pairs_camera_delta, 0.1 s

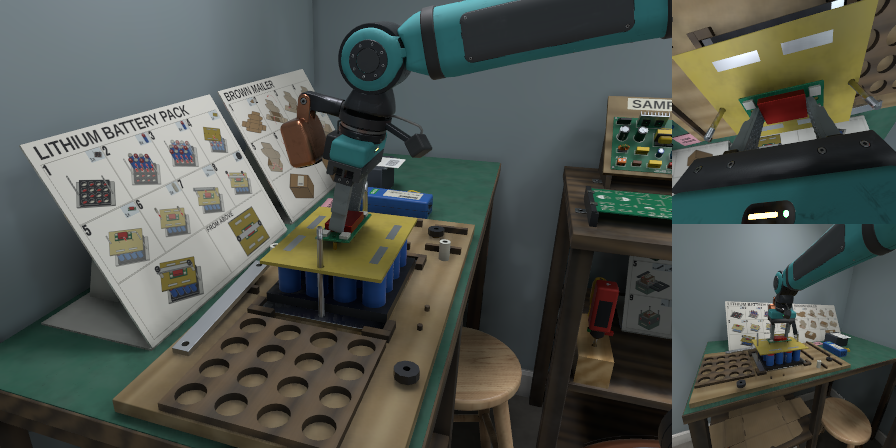R 14 -14 767, -18 88 43, -34 36 -87, 59. Camera 1217, -1 -92 -38

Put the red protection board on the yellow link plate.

position x=+1 y=+5 z=+2 grip=-9
